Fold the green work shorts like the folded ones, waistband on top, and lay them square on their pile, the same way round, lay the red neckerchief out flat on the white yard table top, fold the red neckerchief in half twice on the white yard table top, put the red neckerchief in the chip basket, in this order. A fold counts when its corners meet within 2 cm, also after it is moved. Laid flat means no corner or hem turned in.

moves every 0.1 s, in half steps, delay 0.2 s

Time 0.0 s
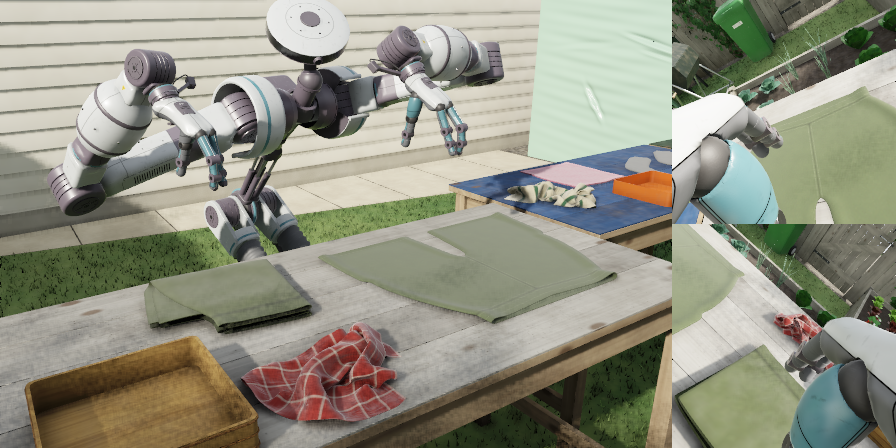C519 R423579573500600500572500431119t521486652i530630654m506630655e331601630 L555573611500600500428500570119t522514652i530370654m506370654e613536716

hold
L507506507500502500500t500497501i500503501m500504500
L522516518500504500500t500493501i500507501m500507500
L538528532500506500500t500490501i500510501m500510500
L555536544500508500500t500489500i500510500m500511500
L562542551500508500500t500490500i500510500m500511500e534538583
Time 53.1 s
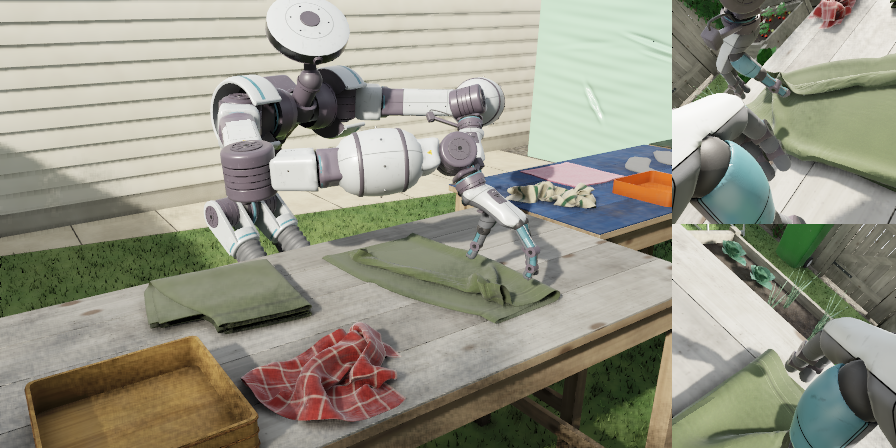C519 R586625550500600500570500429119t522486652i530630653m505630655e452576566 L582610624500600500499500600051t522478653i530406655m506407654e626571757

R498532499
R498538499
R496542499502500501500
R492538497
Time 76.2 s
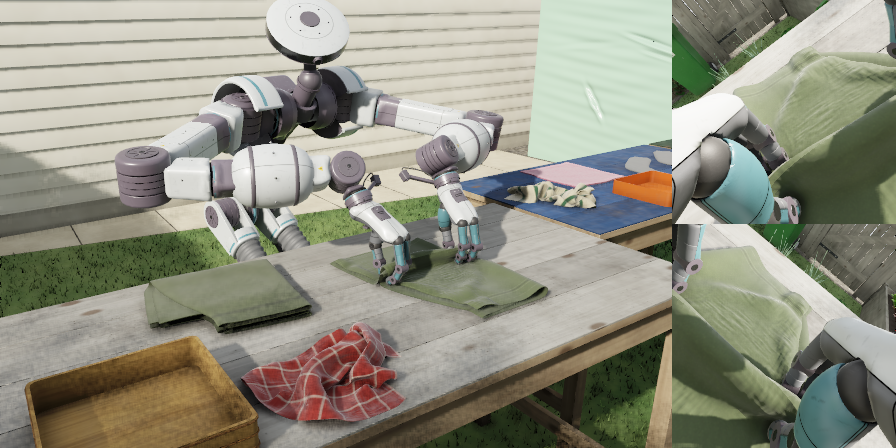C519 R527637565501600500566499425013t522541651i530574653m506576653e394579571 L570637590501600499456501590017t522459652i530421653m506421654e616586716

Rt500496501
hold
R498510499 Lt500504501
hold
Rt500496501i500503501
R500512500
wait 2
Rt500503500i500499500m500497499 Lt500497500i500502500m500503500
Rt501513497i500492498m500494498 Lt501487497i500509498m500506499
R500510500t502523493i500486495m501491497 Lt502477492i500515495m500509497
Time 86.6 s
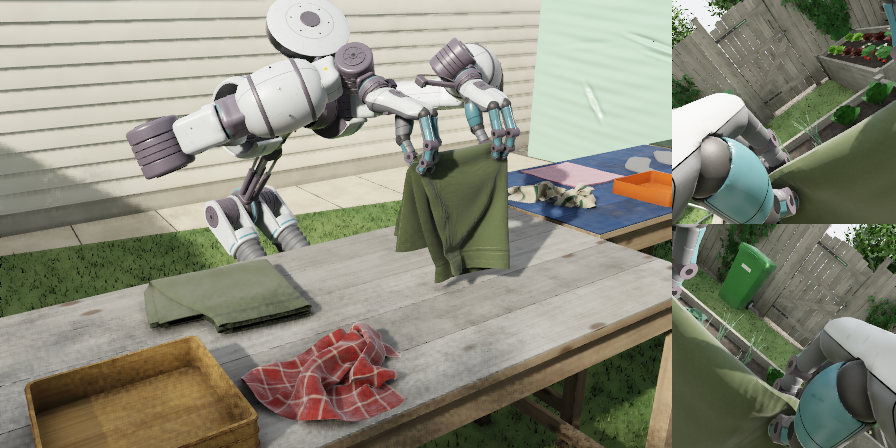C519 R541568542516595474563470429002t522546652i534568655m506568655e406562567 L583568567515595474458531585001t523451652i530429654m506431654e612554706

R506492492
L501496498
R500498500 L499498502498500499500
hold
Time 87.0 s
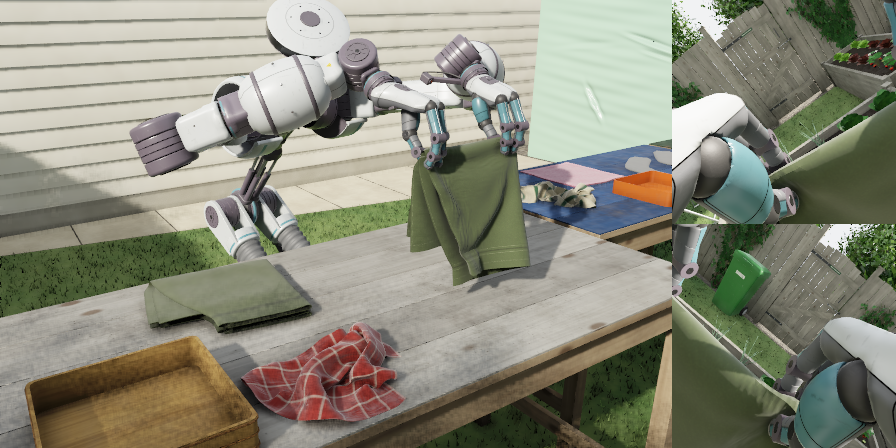C519 R543565538517594470563466430002t522546652i534568655m506568655e408561567 L586565562517594471459534585001t523451652i530429654m506431654e611553704

hold
hold
hold
hold
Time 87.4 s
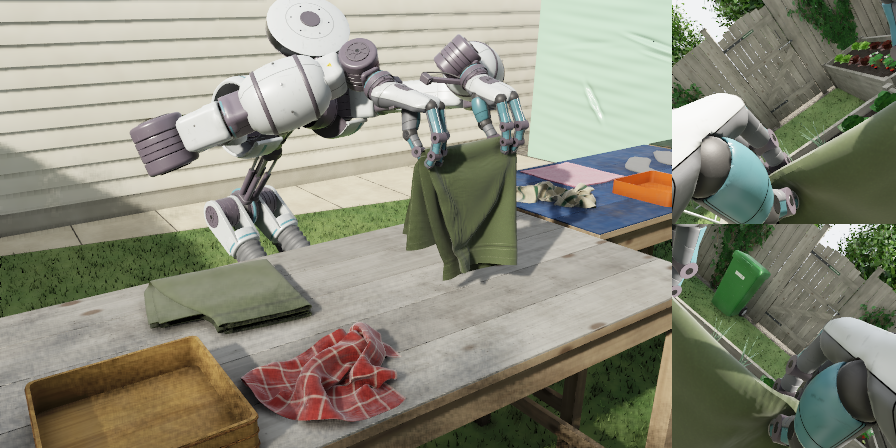C519 R543564537517594470563466430002t522546652i534568655m506568655e408561567 L585565562518594470459535584001t523451652i530429654m506431654e611554704

hold
hold
hold
hold
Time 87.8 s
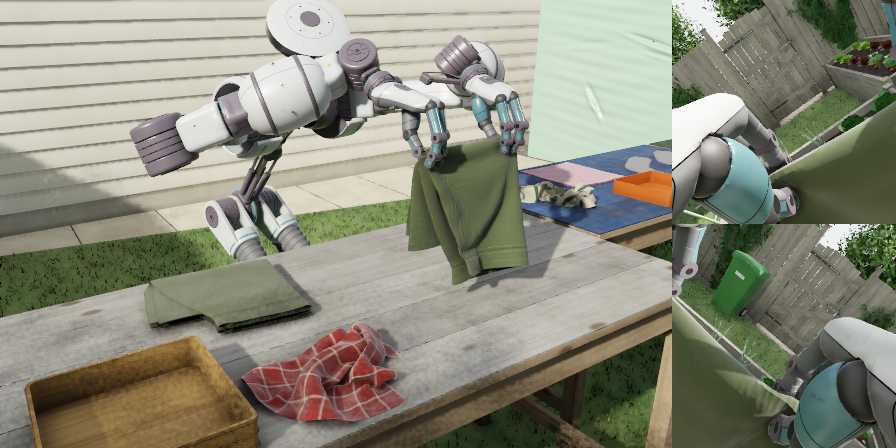C519 R543564537517594470563466430002t522546652i534568655m506568655e408561567 L585565562518594470459535584001t523451652i530429654m506431654e611554704

hold
hold
hold
hold
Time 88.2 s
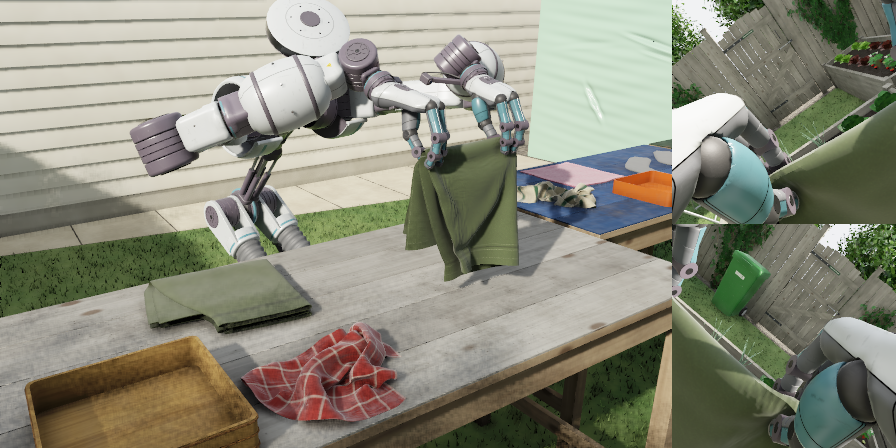C519 R543565537517594470563466430002t522546652i534568655m506568655e408561567 L585565562518594470459535584001t523451652i530429654m506431654e611554704

hold
hold
hold
hold
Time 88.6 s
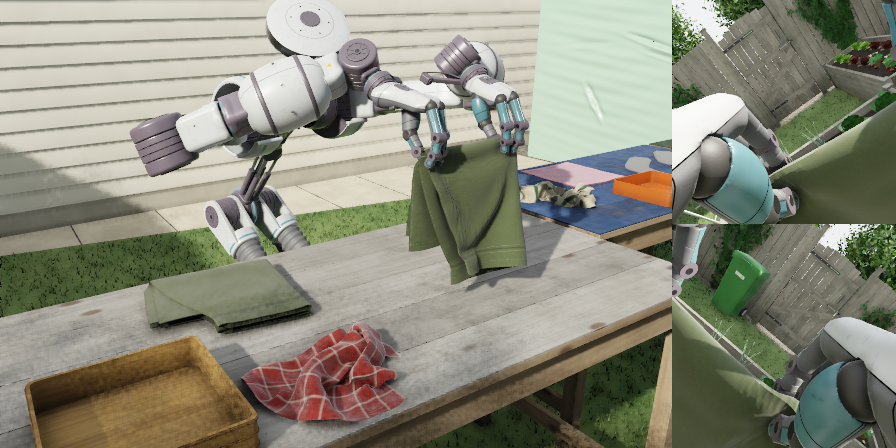C519 R543565537517594470563466430002t522546652i534568655m506568655e408561567 L585565562518594470459535584001t523451652i530429654m506431654e611554704

hold
hold
hold
hold
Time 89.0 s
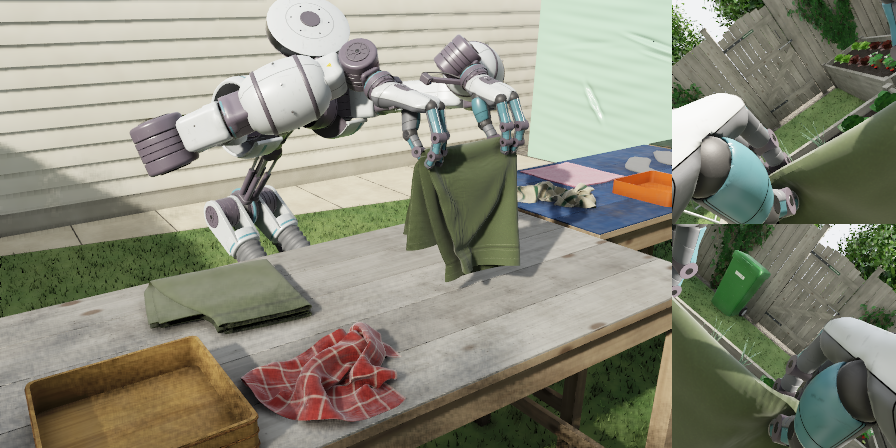C519 R543564537517594470562466430002t522546652i534568655m506568655e408561567 L585565562518594470459535584001t523451652i530429654m506431654e611554704

hold
hold
hold
hold
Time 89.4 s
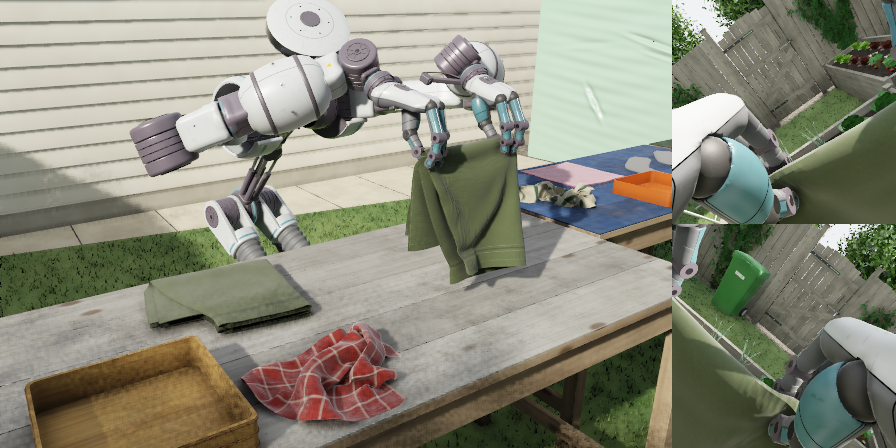C519 R543565537517594470563466430002t522546652i534568655m506568655e408561567 L585565562518594470459535584001t523451652i530429654m506431654e611554704

hold
hold
hold
hold
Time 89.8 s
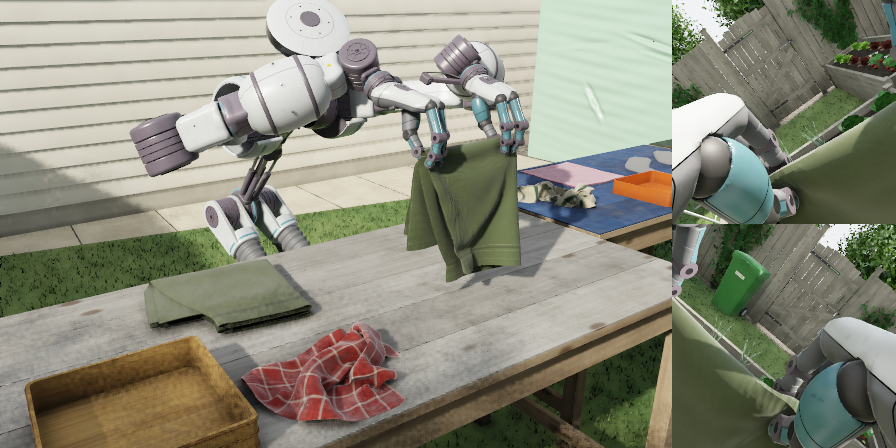C519 R543565537517594470563466430002t522546652i534568655m506568655e408561567 L585565562518594470459535584001t523451652i530429654m506431654e611554704

hold
hold
hold
B499499500
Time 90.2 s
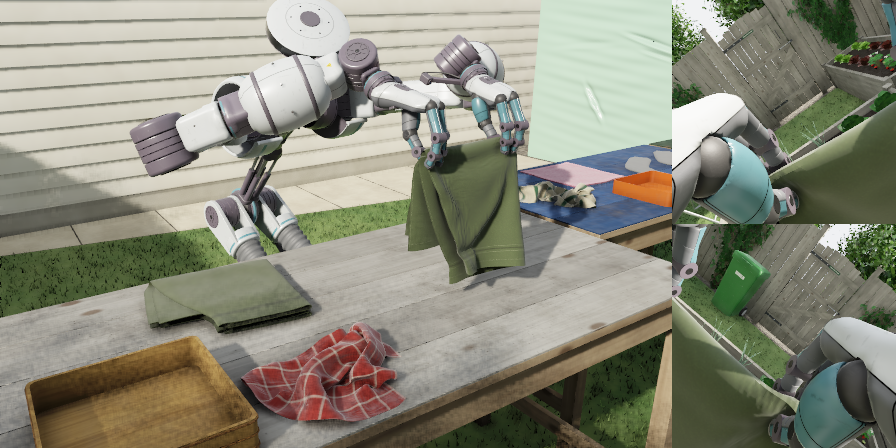C519 R543565537517594470563466430002t522546652i534568655m506568655e408561567 L585565562518594470459535584001t523451652i530429654m506431654e611554704

B497496499
B494491498
B490487498
B487483497
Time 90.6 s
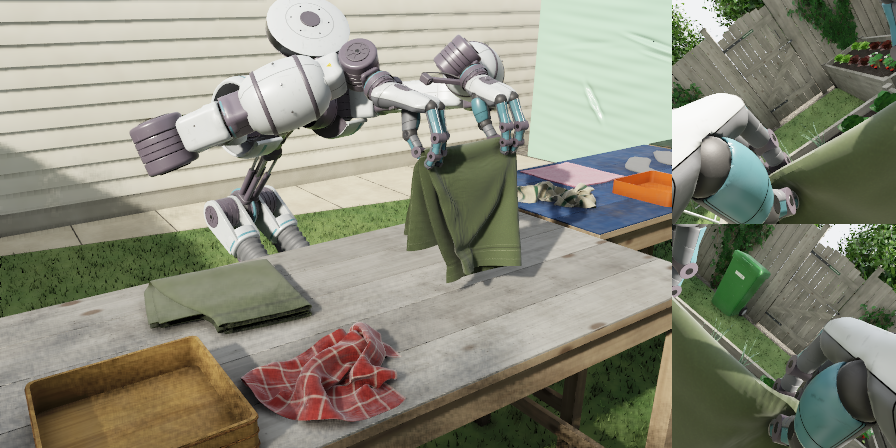C519 R543565537517594470563466430002t522546652i534568655m506568655e407561567 L585565562518594470459535584001t523451652i530429654m506431654e610554704

B485479496
B483475496
B480472496
B477470495
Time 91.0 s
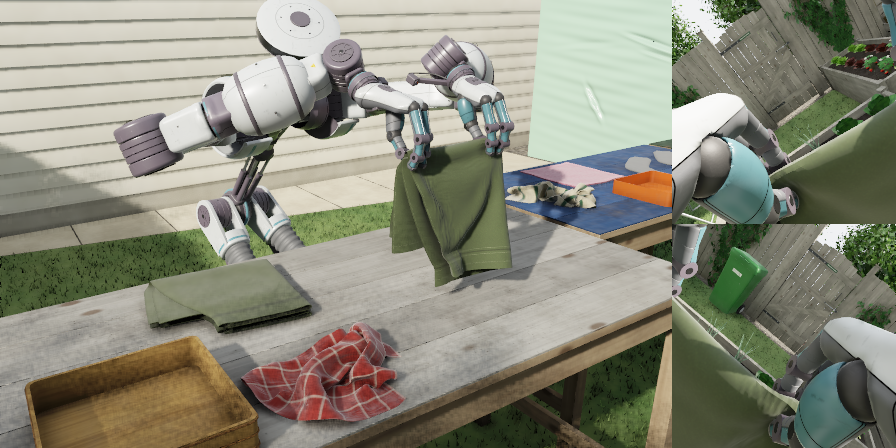C519 R533564535517594470562466429002t522546652i534568655m506568655e398561566 L576565560517594470460535585001t523451652i530429654m506431654e602554702

B475467494
B474465494
B472463494
B471461493
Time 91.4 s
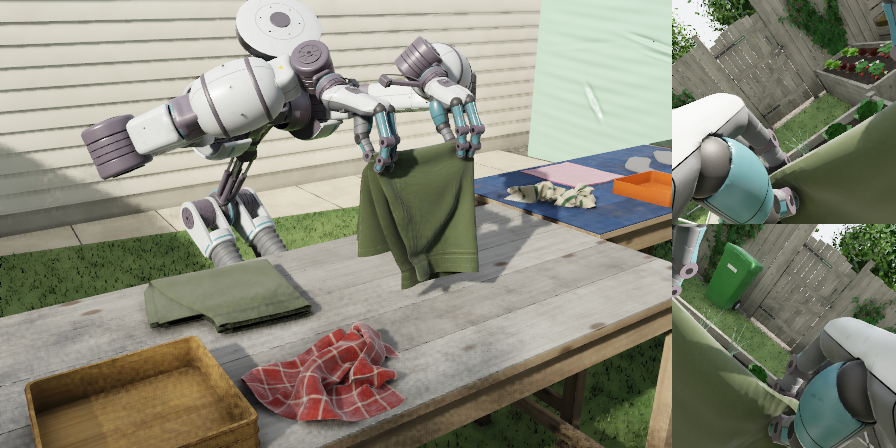C519 R516565532517594470561466428002t522546652i534568655m506568655e381561564 L559565555517594470461535585001t523451652i530429654m506431654e587554697

B470459493
B470458492
B469458492
B469459492
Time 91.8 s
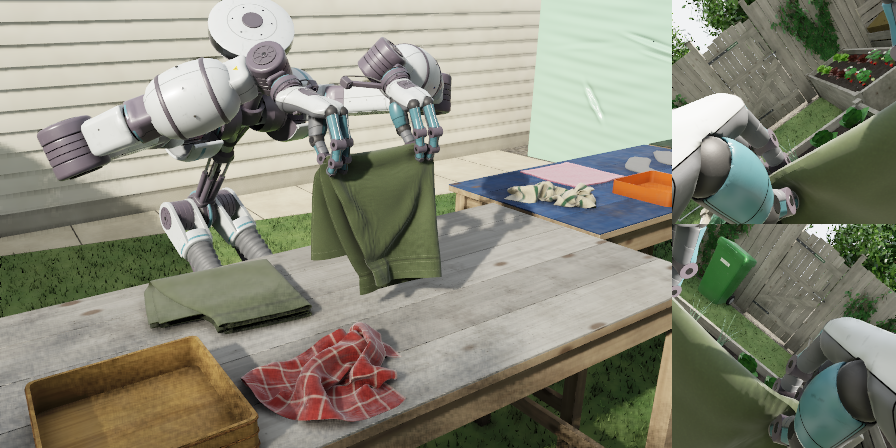C519 R493565528516594469560466427002t522546652i534568655m506568655e359561563 L536565551516594469462535586001t523451652i530429654m506431654e567554691

B469459493
B470460493
B471460494
B472462494
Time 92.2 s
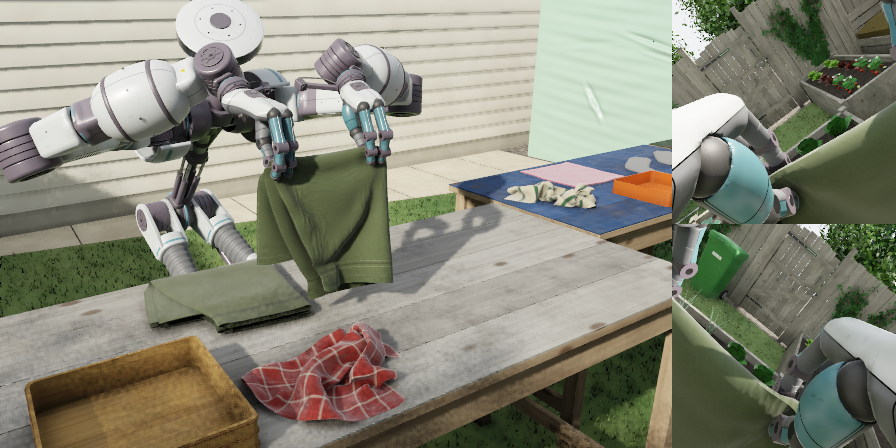C519 R467565523516594469558466426002t522546652i534568655m506568655e334561561 L511565545516594469464535587001t523451652i530429654m506431654e546554686

B474464494
B475467494
B477469494
B479472495
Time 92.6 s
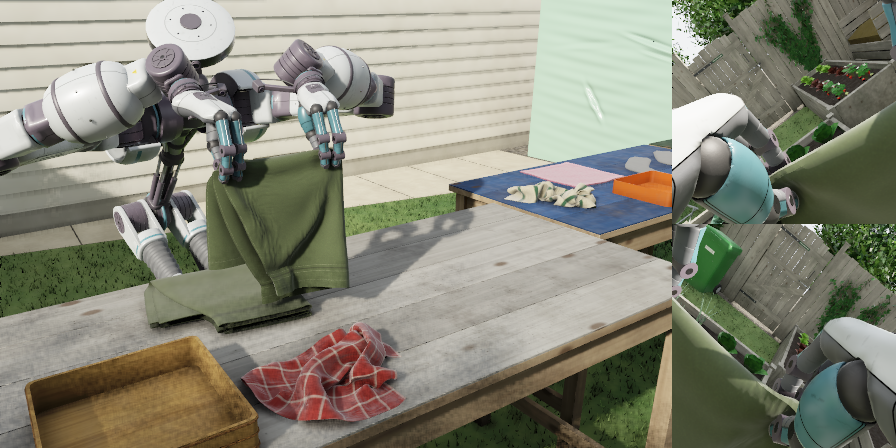C519 R445565520515594469557466425002t522546652i534568655m506568655e312561560 L489565541515594469466535587001t523451652i530429654m506431654e526554681

B482475496
B485479497
B488483497
B490487497
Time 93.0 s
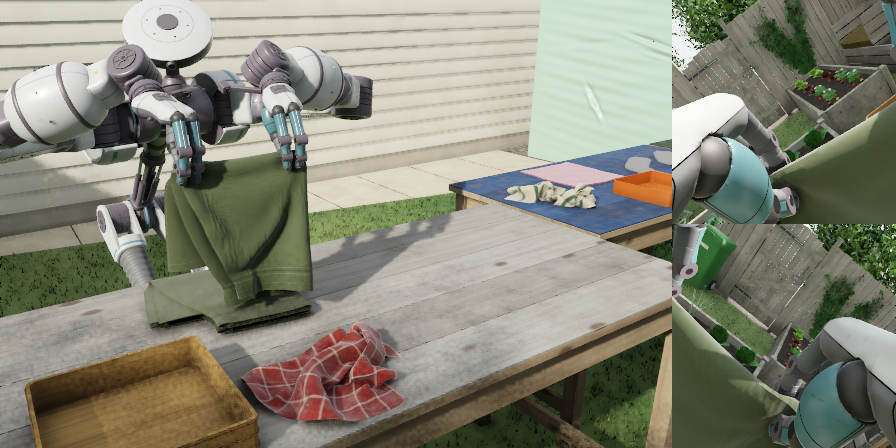C519 R427564518515594468556466424002t522546652i534568655m506568655e296561560 L472565539515594469467535588001t523451652i530429654m506431654e511553678

B493490498
B496494499
hold
hold
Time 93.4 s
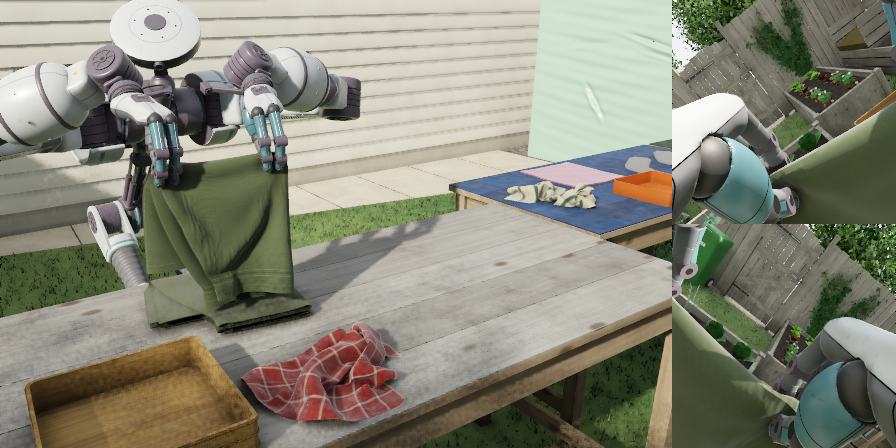C519 R419564517514594468555466424002t522546652i534568655m506568655e287561560 L463565537515594469468535588001t523451652i530429654m506431654e503554676

hold
Rm500487494
hold
hold
